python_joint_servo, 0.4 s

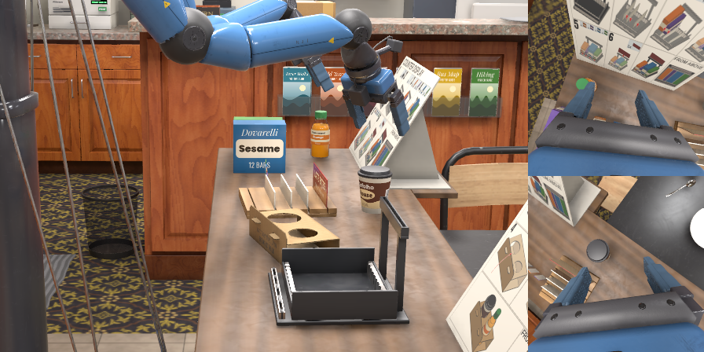R joints -29 31 66 14 -71 153, 618 133 209, 29 41 -87, 81 -58 0, 94. L joints 53 21 83 18 -80 144, 477 635 214, 48 14 -86, 28 -96 0, 73. Torso joints 845. Base. Camera 582 -1613 543, -11 96 -25, 99 12 1
right.servo_j([-0.498, 0.545, 1.157, 0.236, -1.236, 2.665])
right.gripper.move(0.094)
left.servo_j([0.929, 0.372, 1.450, 0.310, -1.395, 2.508])
left.gripper.move(0.073)
torso.move(0.845)
base.move(0.000, 0.000, 0.000)

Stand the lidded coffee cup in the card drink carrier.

right.servo_j([-0.493, 0.542, 1.162, 0.240, -1.238, 2.661])
left.servo_j([0.925, 0.367, 1.461, 0.307, -1.398, 2.513])
base.move(-0.008, 0.064, 0.010)
